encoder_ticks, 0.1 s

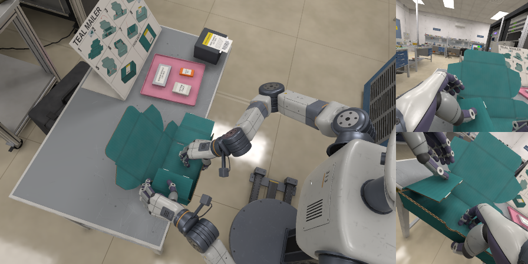R joints 46 34 -58 125 26 -91 67, 485 -64 16, 4 13 -99, 100 7 5, 44, tips 16 15 125, 21 69 125, 4 81 124, -12 75 121, -28 73 109. L joints 14 14 -19 122 14 -56 56, 570 63 92, 43 -68 -59, -90 -27 -34, 50, tips 26 -15 124, 21 -80 125, 4 -81 125, -12 -81 122, -27 -83 109. Torso joints 586. Base. Camera 435 289 994, 7 -44 -89, -95 -30 7
2566,2430,1385,3475,2345,1018,2809,44,16,15,125,21,69,125,4,81,124,-12,75,121,-28,73,109,2210,2209,1834,3441,2209,1414,2690,50,26,-15,124,21,-80,125,4,-81,125,-12,-81,122,-27,-83,109,586,0,0,2048

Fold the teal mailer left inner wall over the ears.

2558,2431,1386,3456,2366,1028,2805,43,16,18,124,21,69,125,4,82,125,-12,70,122,-27,73,109,2209,2211,1833,3430,2206,1421,2685,56,12,-9,124,21,-81,125,4,-81,125,-12,-81,122,-27,-83,109,585,0,0,2048
